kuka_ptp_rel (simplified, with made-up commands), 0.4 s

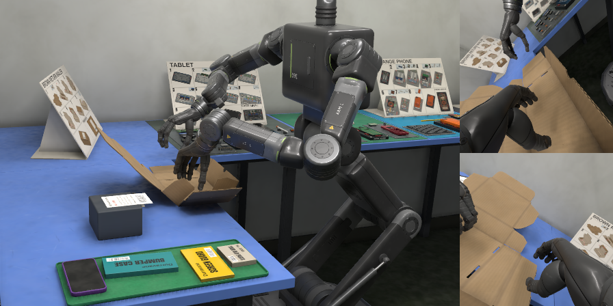R joints 39 62 -69 129 5 -59 84, 424 -198 79, 26 16 -95, 97 -1 26, 47, tips 16 21 124, 21 80 125, 4 88 125, -12 85 122, -27 87 110. L joints 40 30 -49 99 65 -68 -42, 446 55 42, 14 0 -99, -9 100 -1, 76, tips 15 -1 124, 21 -93 125, 4 -92 125, -12 -93 122, -28 -94 108. Torso joints 284. Base. Camera 1020 1663 623, -38 -88 -28, -92 38 4

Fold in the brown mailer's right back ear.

R: PTP_REL {A1 -1.35, A2 0.42, A3 0.31, A4 0.44, A5 -2.82, A6 1.97, A7 2.10}
R: GRIP(59.3)
R: SET_thumb({thumb_x -0.5, thumb_y -10.8, thumb_z 1.0})
R: SET_index({index_x 0.0, index_y 4.5, index_z 0.0})
R: SET_middle({middle_x 0.0, middle_y -1.4, middle_z 0.0})
L: PTP_REL {A1 -0.03, A2 0.01, A3 0.00, A4 -0.06, A5 0.01, A6 0.05, A7 -0.08}
L: GRIP(76.5)
